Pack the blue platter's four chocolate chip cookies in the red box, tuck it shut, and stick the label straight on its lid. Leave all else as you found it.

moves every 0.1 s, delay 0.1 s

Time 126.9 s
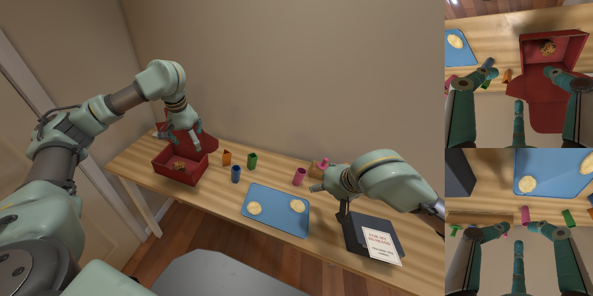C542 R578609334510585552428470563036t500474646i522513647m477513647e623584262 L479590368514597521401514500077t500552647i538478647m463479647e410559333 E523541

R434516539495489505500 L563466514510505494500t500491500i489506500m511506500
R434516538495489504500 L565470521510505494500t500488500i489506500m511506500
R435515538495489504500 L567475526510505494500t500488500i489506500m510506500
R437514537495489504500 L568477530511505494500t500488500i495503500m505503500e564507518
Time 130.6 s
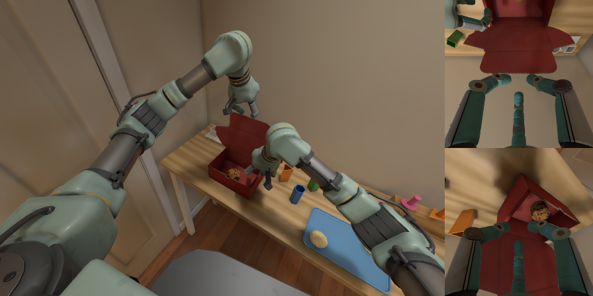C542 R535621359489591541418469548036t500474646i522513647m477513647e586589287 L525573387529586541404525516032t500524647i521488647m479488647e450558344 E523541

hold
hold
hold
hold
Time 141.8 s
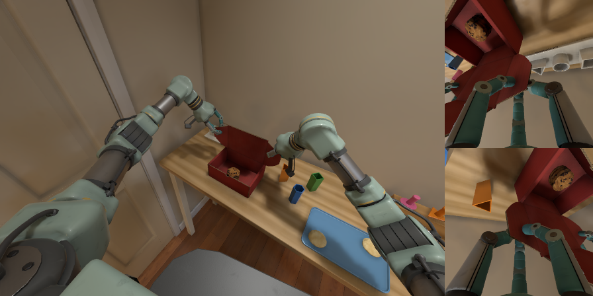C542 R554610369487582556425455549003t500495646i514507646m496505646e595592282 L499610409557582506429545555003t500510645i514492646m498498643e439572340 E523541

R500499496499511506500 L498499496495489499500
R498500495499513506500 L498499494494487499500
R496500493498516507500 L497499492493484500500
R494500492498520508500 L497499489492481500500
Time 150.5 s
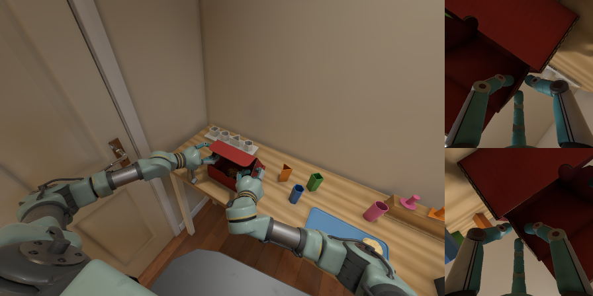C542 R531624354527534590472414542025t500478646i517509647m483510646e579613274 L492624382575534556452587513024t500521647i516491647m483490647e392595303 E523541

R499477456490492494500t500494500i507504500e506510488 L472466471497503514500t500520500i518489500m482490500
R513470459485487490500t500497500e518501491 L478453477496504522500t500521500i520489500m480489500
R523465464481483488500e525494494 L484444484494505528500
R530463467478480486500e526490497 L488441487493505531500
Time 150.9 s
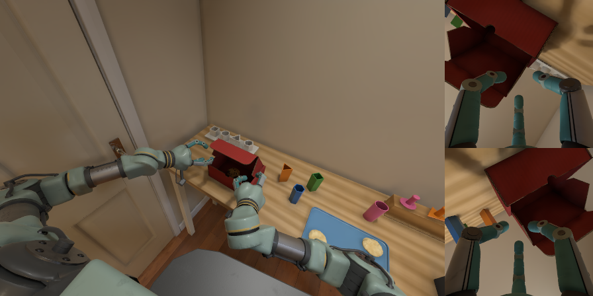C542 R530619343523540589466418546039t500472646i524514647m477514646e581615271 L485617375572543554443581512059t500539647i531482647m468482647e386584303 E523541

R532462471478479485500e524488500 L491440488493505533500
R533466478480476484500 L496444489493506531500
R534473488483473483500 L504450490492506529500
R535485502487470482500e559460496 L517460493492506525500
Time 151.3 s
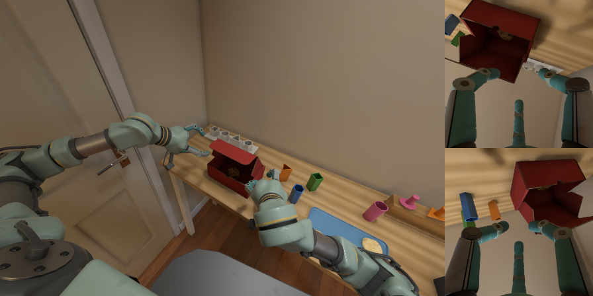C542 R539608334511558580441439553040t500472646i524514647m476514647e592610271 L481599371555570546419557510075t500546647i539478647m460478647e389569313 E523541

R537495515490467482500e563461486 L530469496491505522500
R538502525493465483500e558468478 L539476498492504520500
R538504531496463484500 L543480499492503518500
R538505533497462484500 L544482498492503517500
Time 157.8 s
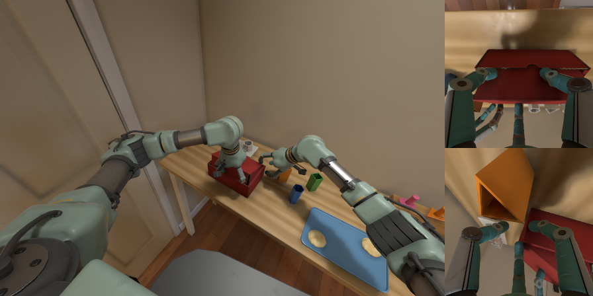C542 R551636377465582545418497442040t500472646i524514647m476515646e594590283 L515628363514597519401511512079t500546646i539477646m455474646e439579338 E523541

L498503496489500508500i504498501m503502501
L499503496489500508500i505496501
L499503497490500508500i502498500m504502501
L500503497491500507500
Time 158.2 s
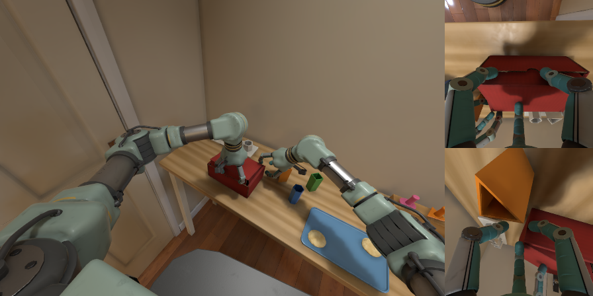C542 R551636377465582545418497442040t500472646i524514647m476515646e594590283 L515629362506599509401505511084t500549647i543475647m455475647e443577340 E523541

Rm500503501 L499503498491500507500
Rm500502501 L500503498491500506500m505502500
L500503498491500506500
Rm500501500 L500502497492500506500
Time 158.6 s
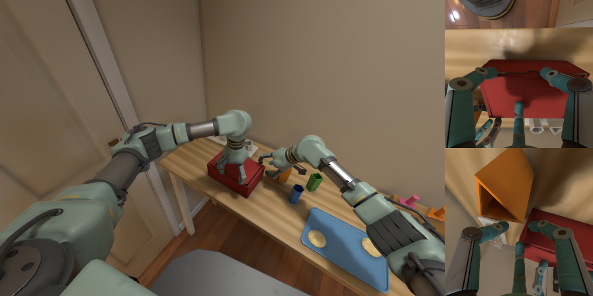C542 R551636377465582545418497442041t500472646i524514647m476516647e594590283 L515630362500600500401500511083t500549647i542475646m456475647e447575341 E523541

L499502497494500505500m505502500
Rm500499500
L499501498497500502500
Rm500499500
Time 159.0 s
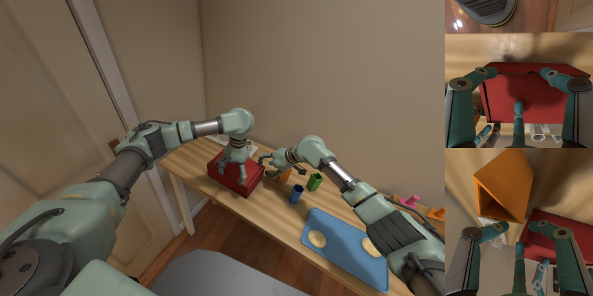C542 R551636377465582545418497442041t500472646i524514647m476516647e594590283 L514630362496600496401497511082t500549647i542475646m458476646e450574341 E523541

Rm500498500
hold
hold
R505493498 L499494497502500499500t500492500i493504500m508505500
R511487497t500504500i496498500m504497500 L498486496504501497500t500488500i490506500m511506500
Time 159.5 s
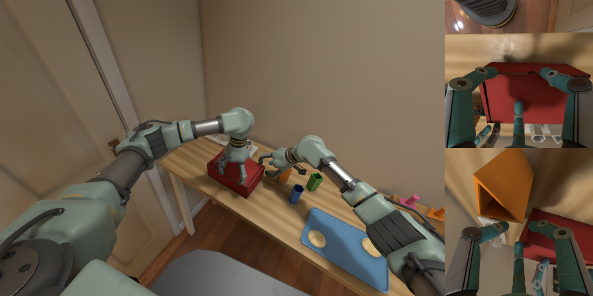C542 R551636377465582545419497442040t500472646i524514647m476514647e594590283 L514630362496600495401497511080t500548647i542476646m459476646e450574341 E523541

R519478494t500505500m505497500 L497475496508503494500t500488500i490506500m510506500e484496500
R525471490501502501500i496498500m505497500 L496465498511506492500t500488500i490506500m510506500e480494500
R525469484501505502500t500501500i499499500m502499499 L496466504512514491500t500495500i496502500m503502500
R522471478501509504500t500504499i494497498m506497498 L495471512512522492500t500495499i495503499m505503499
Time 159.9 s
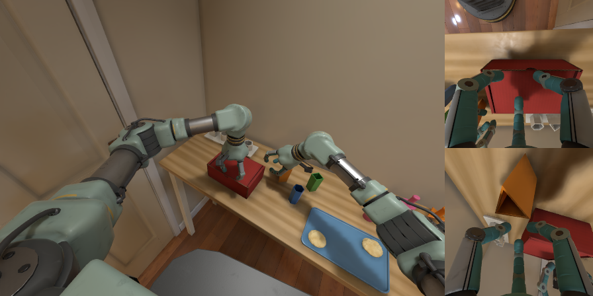C542 R558629375465582546418497443030t500476646i520512647m481511647e600587280 L514622362503600505401503516052t500533647i530482647m471483647e444572341 E523541

R518474474501511505500t500503500i498499500m501499500 L495477519511528493500t500497500i498502500m502501500
R515476473501512505500t500502499i497498499m504498499 L494481523510532494500t500496500i496502500m504502500
R515477472501512506500t500500501i500500501m499501501 L494482524510533494500i497502500
R514477472501513506500 L494483524510534494500t500497499i496502499m504502499
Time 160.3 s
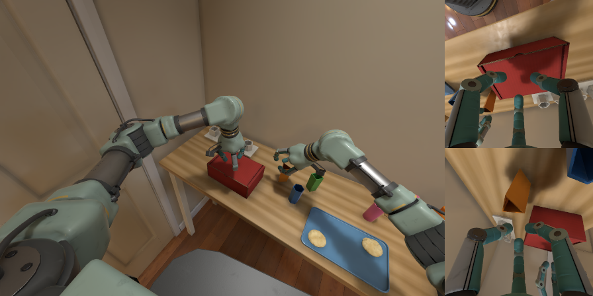C542 R563622368467579551412493453024t500479646i518510646m484510646e610586274 L512616368513598513411506545045t500530647i527484646m474485646e439574340 E523541

R514477471501513506500 L494483524511534494500t500499500i498501500m501501500
R515477471501515506500e522501476 L494483523511534494500t500497499i497502499m503502499
R517478470502519508500 L493484522512533494500t500501501i500500501m499500501
R520481470502524509500 L492485520512531495500
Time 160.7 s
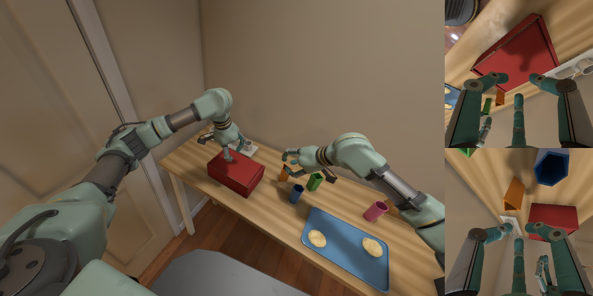C542 R567615360470577557406488467026t500479647i518510647m482511647e618586266 L511611376524596516433505574039t500528646i524486646m476486646e435576338 E523541

R523485471503529511500 L491489516512527496500
R524489474503533512500 L491492511512522497500
R525492476504535512500 L491494508512518497500
R524493478504537513500 L491495505511515497500
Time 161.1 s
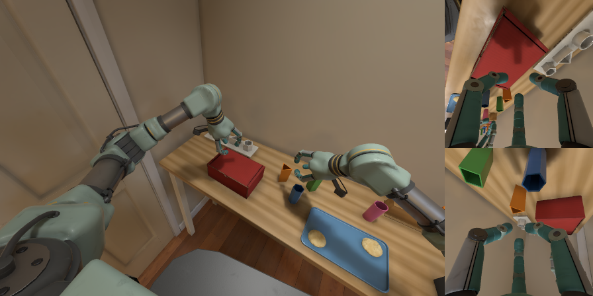C542 R574612353479573566403479493026t500479647i518510647m482511647e623588259 L509609381532593520452498588042t500529647i525485647m475486647e433579337 E523541

R524494478504537512500 L491495505511514497500e491513493
R524494479504537513500 L491496504511514497500e491514492
R524495479504537512500 L491496505511514497500e491514492
R524495479504537513500 L491496504511514497500
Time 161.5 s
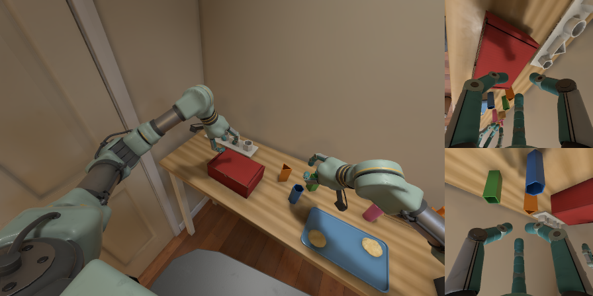C542 R583610346500568574412465532026t500479647i518510647m482511647e625592251 L506608383539589525467488594042t500529647i525485647m475486647e428583334 E523541

R525495478504537513500 L492496505511513497500
R526496478504537514500 L492496504510513498500
R529498476504536516500 L492497504510512498500
R532501474504534518500 L493496504509512498500
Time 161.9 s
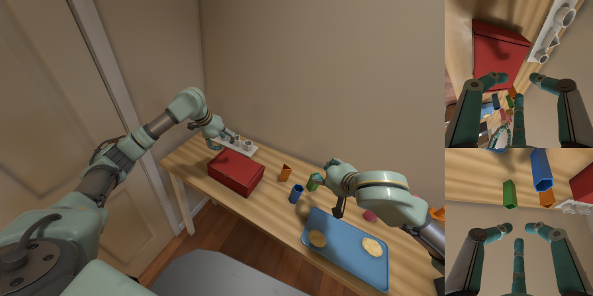C542 R591609340518566573436452560026t500479647i518510647m482511647e624596249 L504607385545585528480479596042t500529647i525485647m475486647e424586332 E523541

R535504472505531521500 L494497503507510498500
R538507471505527523500 L495497502506508499500
R540511469506522525500 L496497501504505499500
R542514468507518526500 L498498500503504499500
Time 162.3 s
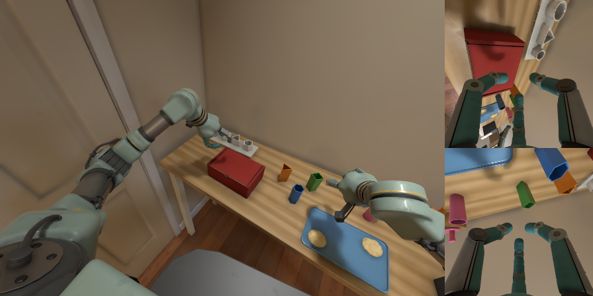C542 R602611332524568569468438572026t500479647i518510647m482511647e628598239 L503607386549582529489472595042t500529647i525485647m475486647e422587330 E523541

R543516467509515527500
R544517466510513528500
R543518467510511528500
R541517469509510526500e510491432 L499498499
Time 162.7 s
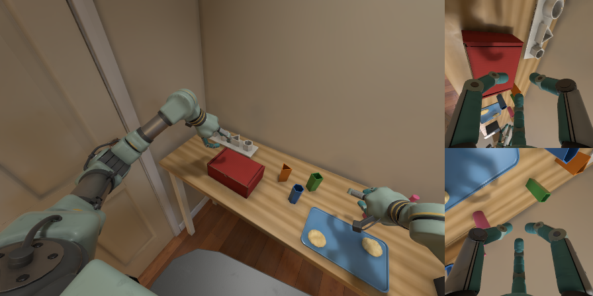C542 R615617323515567572499427568026t500479647i518510647m482511647e633597218 L502606386550581530491471595042t500529647i525485647m475486647e421588330 E523541

R533513475508507521500
R524509482506505515500
R514504489504503509500
hold
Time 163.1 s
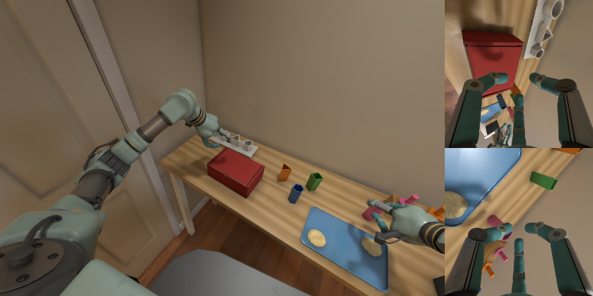C542 R623621317508564576518424562026t500479647i518510647m482511647e635594204 L502606386550581530490471595042t500529647i525485647m475486647e421588331 E523541

hold
hold
hold
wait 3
R499499499
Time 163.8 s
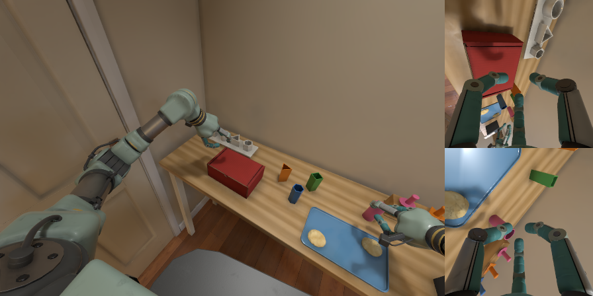C542 R624621316507564577519424562026t500479647i518510647m482511647e635594203 L502606386550581530490471595042t500529647i525485647m475486647e421588330 E523541

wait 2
B497498498
R499499499 B489492493
B478484484
L501496494 B466476476
B456470469
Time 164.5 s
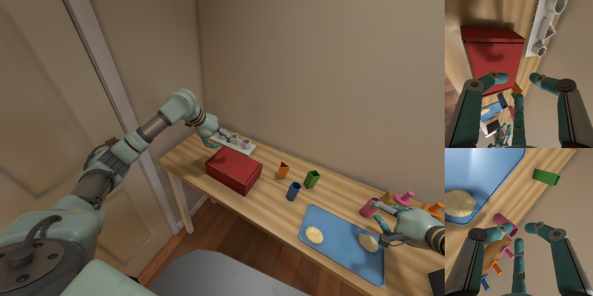C542 R624621314507564576519424562026t500479647i518510647m482511647e636593195 L502607385551581529490472596042t500529647i525485647m475486647e423587325 E523541

B448465465
B445463463
B445463463
B449466465
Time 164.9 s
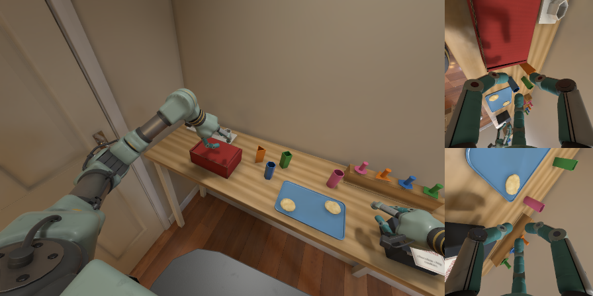C542 R624621316507564577519423561026t500479647i518510647m482511647e635594198 L502606386550581530491471595042t500529647i525485647m475486647e422588329 E523541

B456470469
B466476476
B477484484
L498501503500500500500 B489492492
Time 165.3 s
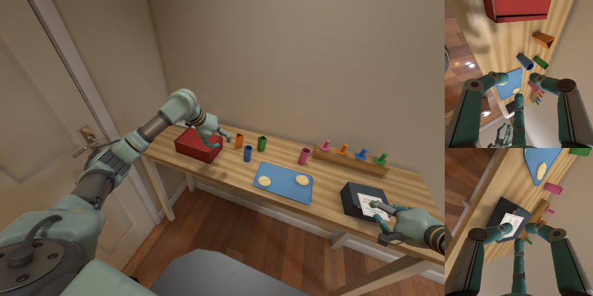C541 R624621317507563577519423561026t500479647i518510647m482511647e634595204 L502606388550581530490471595042t500529647i525485647m475486647e422588332 E523541

hold
hold
hold
hold
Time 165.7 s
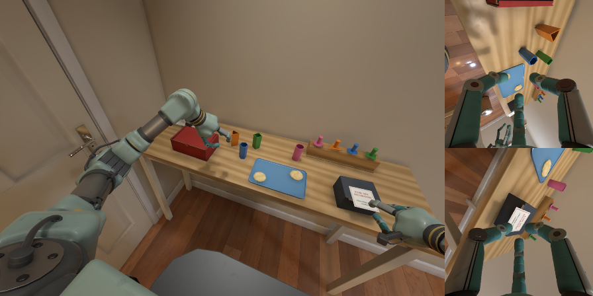C542 R624621317507564577519424562026t500479647i518510647m482511647e635595203 L502607387550581529490471595042t500529647i525485647m475486647e422588330 E523541

hold
hold
hold
hold
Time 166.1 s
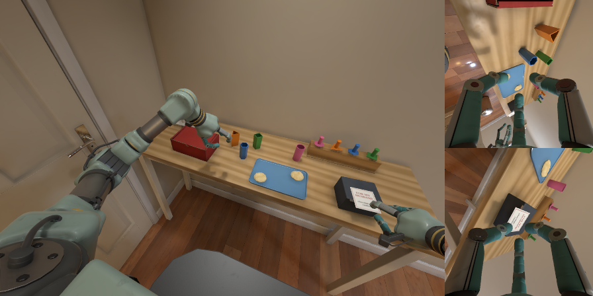C542 R624621316507564577519424562026t500479647i518510647m482511647e635594203 L502606386550581530491471595042t500529647i525485647m475486647e421588331 E523541

hold
hold
hold
hold
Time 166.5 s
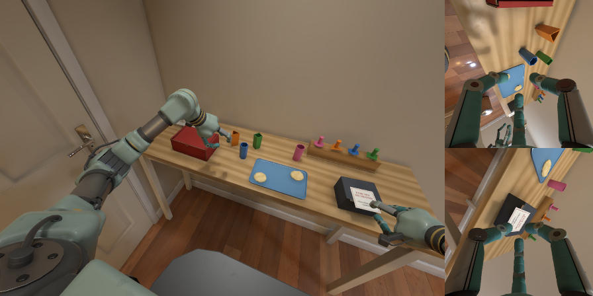C542 R624621316507564577519424562026t500479647i518510647m482511647e635594202 L502606386550581530491471595042t500529647i525485647m475486647e421588330 E523541

hold
R500502499502500499500
R501506501505500499500
R501513502509500497500
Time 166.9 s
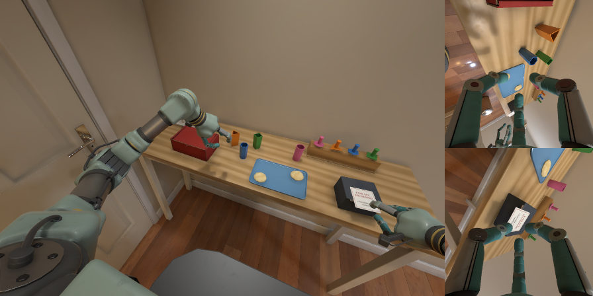C542 R624621316507563577519423561026t500479647i518510647m482511647e634595202 L502606386550581530491471595042t500529647i525485647m475486647e421588330 E523541

R502518503512500496500
R503522503515500495500
R504523503516501495500
R504523505515501495500
